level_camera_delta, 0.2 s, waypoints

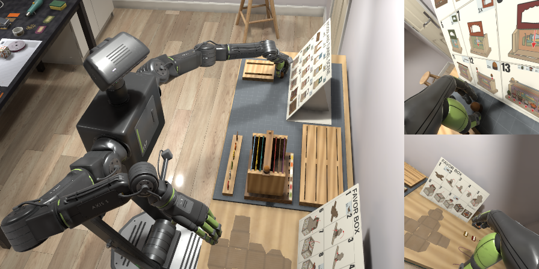R -84 948 540, 0 100 0, 96 0 -27, 96, tips 15 -12 123, 21 106 124, 4 106 125, -13 107 122, -28 104 102. L 295 1296 1557, -1 100 0, -66 0 -75, 24, tips 15 -28 124, 24 -67 125, 6 -67 125, -10 -40 65, -21 -40 59. Base. Camera 1332, -5 74 67, 100 7 0

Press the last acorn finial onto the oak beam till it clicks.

R500500500t500500500 L500503500500500500504t500504500i500499500m500500500r500500501l500501500 B500500500
